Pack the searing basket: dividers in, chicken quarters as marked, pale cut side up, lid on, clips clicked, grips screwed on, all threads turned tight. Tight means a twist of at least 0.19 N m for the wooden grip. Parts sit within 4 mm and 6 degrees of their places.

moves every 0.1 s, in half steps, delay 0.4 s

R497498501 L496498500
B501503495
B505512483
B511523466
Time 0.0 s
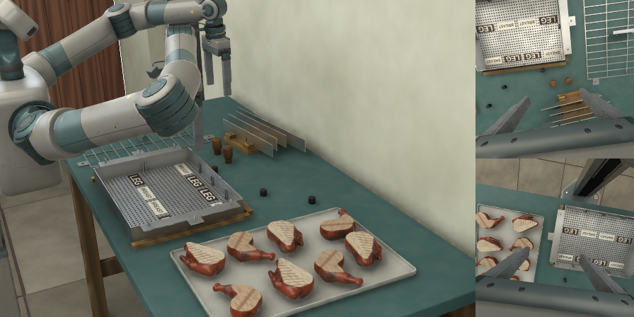C524 R459664650500600500457500591128e456611566 L476669770500600500457500590128e396613799

B517533450
B521541439
B524546432
B524547430
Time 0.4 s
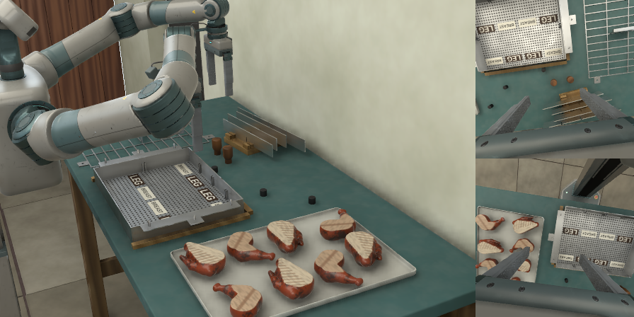C524 R459665648500600500460499592128e454611566 L479668768500600501460499592128e399613799

B523544433
B520538441
R495498496 B515529453
B509519469
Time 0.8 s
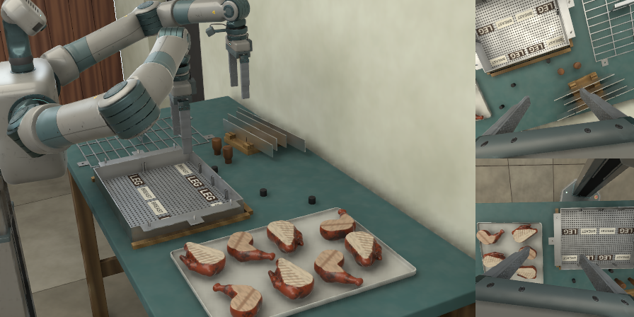C524 R455664647500600500477500597128e437611565 L496669760500600500477500597128e421613804

B504509487
hold
L496496499
hold
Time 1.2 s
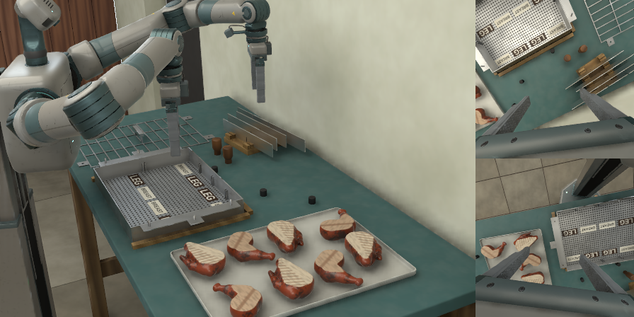C524 R451664644500600500493500600128e418611566 L510669750500600500493500600128e444613805

hold
hold
hold
hold
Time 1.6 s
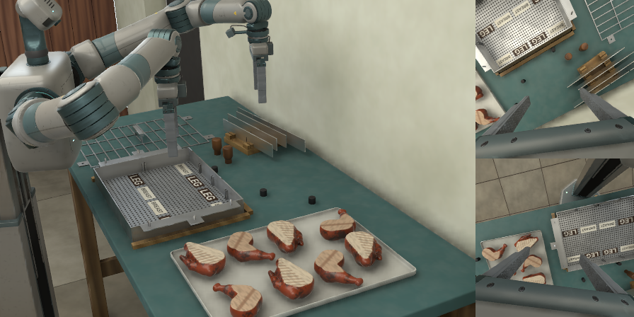C524 R450664643500600500494500600128e416611566 L510668748500600500494500600128e447613805

hold
hold
R505510498500502500500 L501498515500486500460
R516524491500506500500 L507500532500468500460
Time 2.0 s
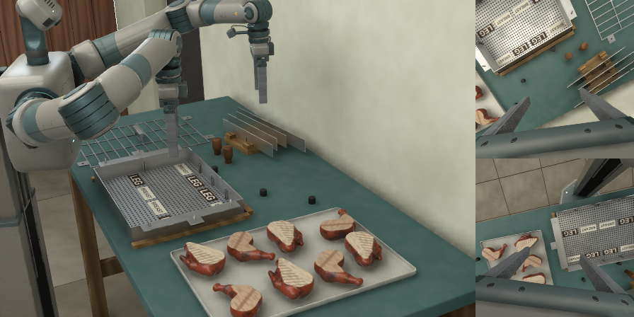C524 R450665643500600500494500600128e416611567 L510669748500600500494500600128e447613804

R534550483500512500500 L518500560500436500460
R548570473500518500500 L526498584500412500460
R554580469500520500500 L531498601500392500460
R552580468498520499500e509540493 L533498608500384500462
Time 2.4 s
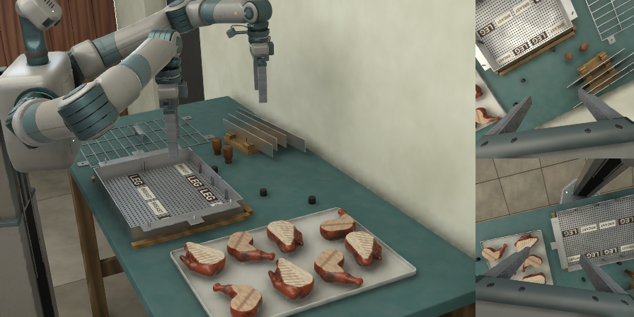C524 R451665643500600500495500600128e416611567 L510668749500600500490500600105e447613805

R544568474499518497500e509528499 L534498611500380500500
R535554479499514497500 L533498612500378500500
R525536486501510498500 L533498612501378498500
R516524491501506498500 L533502612503380499500
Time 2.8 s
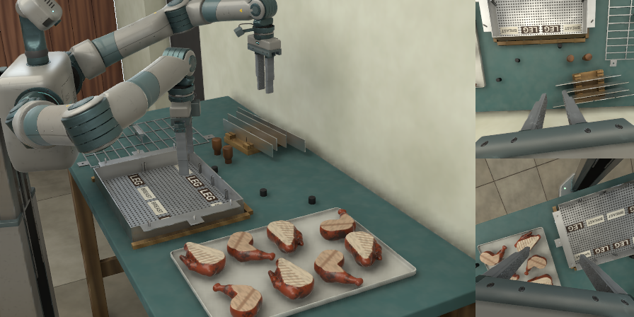C524 R459677638499600500504500600128e417617565 L515669763500600500442500582025e445613809

L533516608503382499500
L529538600500390500500
R499498502 L523572581501412498500e511536506
L516602559501436498500
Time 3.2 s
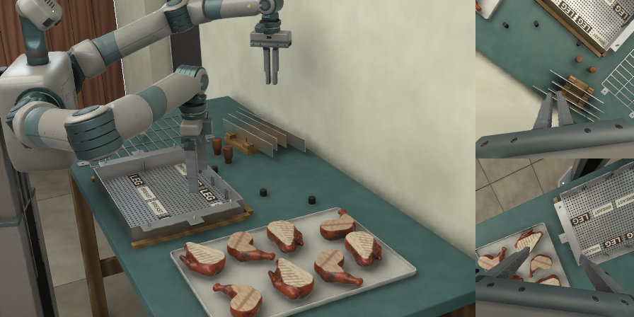C524 R465687634500600500513500599128e418622564 L523669784500600500401500515012e443614814

L510618538503460499500
L504618523501476498500
L501614513500486500500
L499608508500492500500
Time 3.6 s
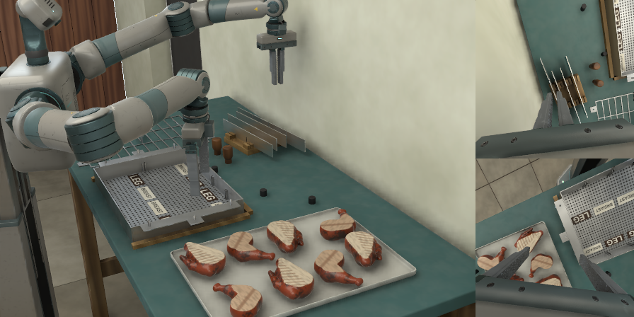C524 R466688634500600500513500599128e418623564 L527676797499600499407499464012e444617815

L498600506
L497586503501498498500
L497564501
L496542500
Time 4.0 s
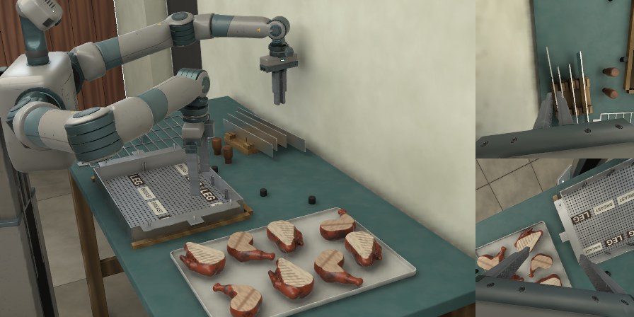C524 R466688634500600500513500599128e418623564 L529699802499600500414499449012e445629818

L496522500
hold
hold
hold
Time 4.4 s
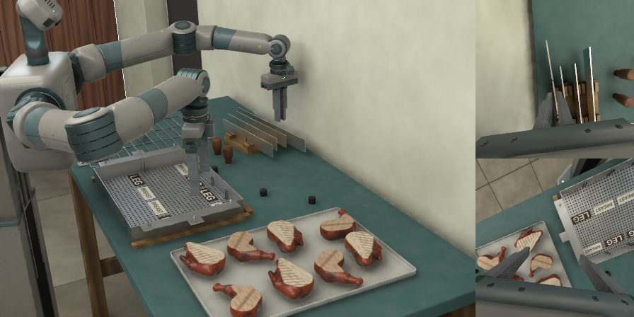C524 R466688634500600500513500599128e418623564 L529712802500600500414500448012e445636820

hold
hold
L496496500
R495496502 L496494500
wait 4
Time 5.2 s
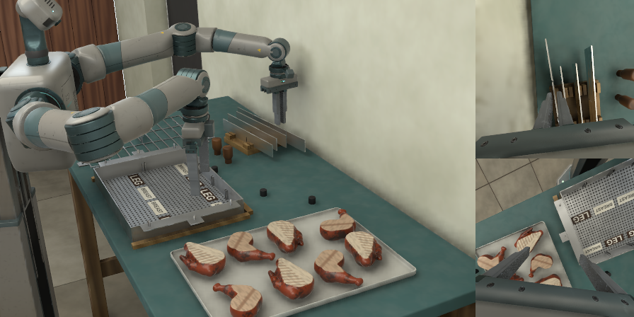C524 R466688634500600500513500599128e418623564 L528713802500600500414500449012e445636820

L488502515
L477506532
L465510553
L459512564
L457514570
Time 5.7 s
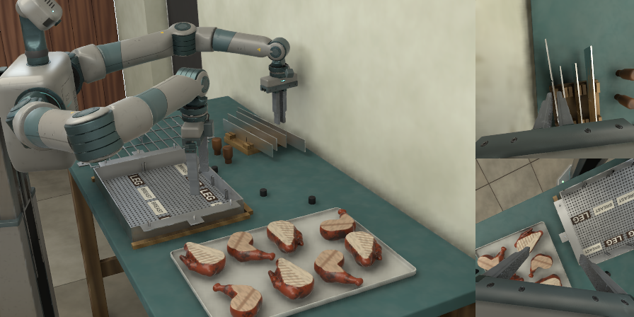C524 R466687634500600500513500599128e418623564 L528713802500600500414500449012e445636820

L461516565
L470524547
L482532525
L490534509
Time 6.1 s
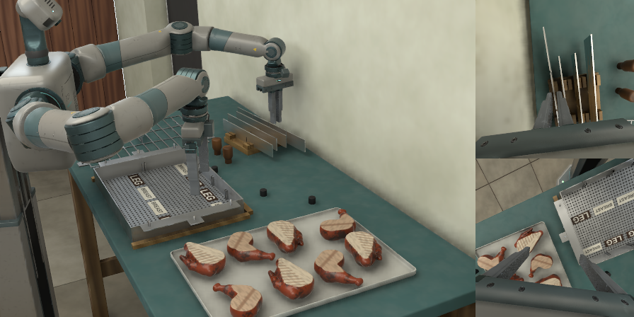C524 R466687634500600500513500599128e418623564 L524714809500600500414500448012e441636827

L497528503
L497516501
hold
hold
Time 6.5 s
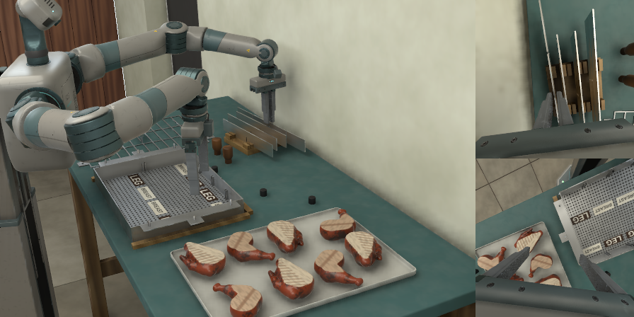C524 R465687634500600500513500599128e418623564 L519718818500600500414500448012e436638834

hold
L498498499500500500488
hold
hold
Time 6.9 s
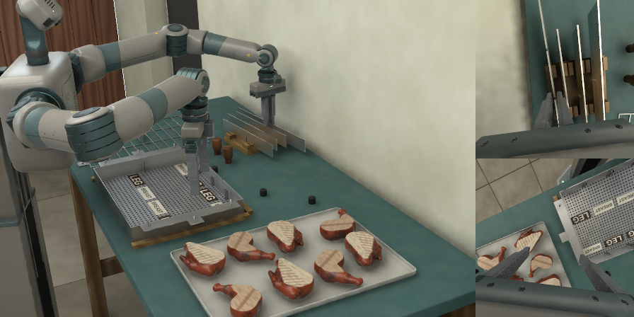C524 R466687634500600500513500599128e418623564 L519722818500600500414500449012e436640835

hold
hold
hold
L496488499
L496468499
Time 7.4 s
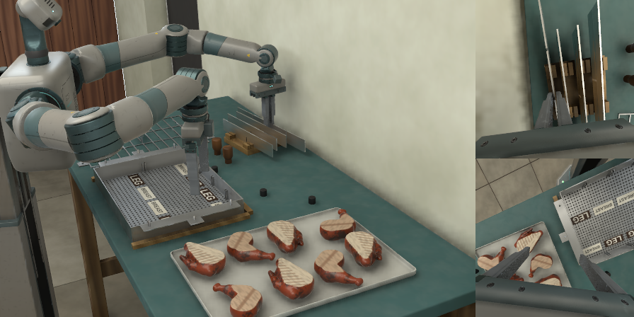C524 R466687634500600500513500599128e418623564 L519722818500600500414500448003e436640834

L498438499
L497408501e501454492
L482398480e494444500
L455410447e480444514
L427438409500502500500e472456524
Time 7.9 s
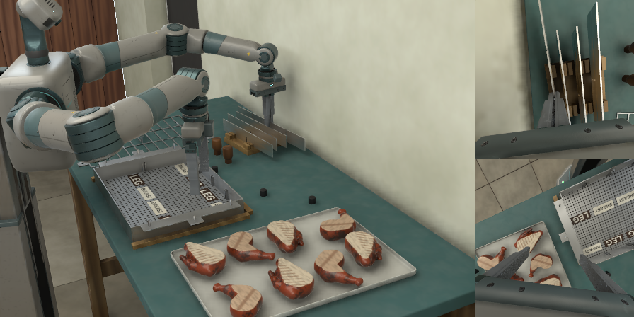C524 R466687634500600500513500599128e418623564 L519720818500600500414500449003e436639835

L408466385498504499500e471466526
L398484373497504501500
L395492369497504501500
L393496367497504501500
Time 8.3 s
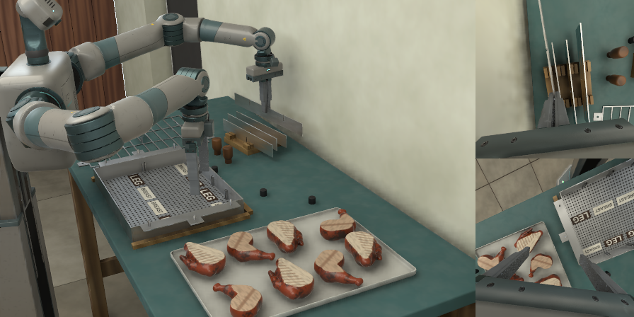C524 R466687634500600500513500599128e418623564 L515705813500600500414501448003e434631836

L395498368497506501500
L395498368
L395498368497504501500e523480468
L393498367497504501500e529476457
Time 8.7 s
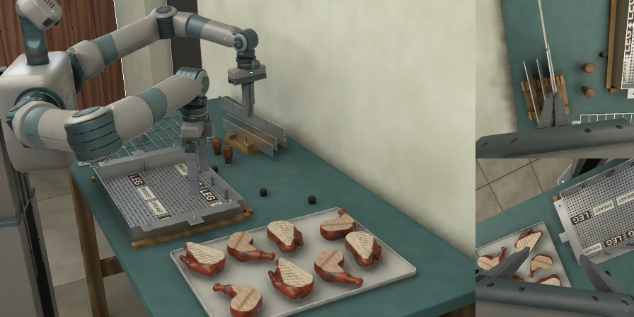C524 R466687634500600500513500599128e418623564 L499702792501600500413501450003e428625840

L393498367497504501500
L393500367497504501500
L395498368497504501500
L395500368497506501500e551480414
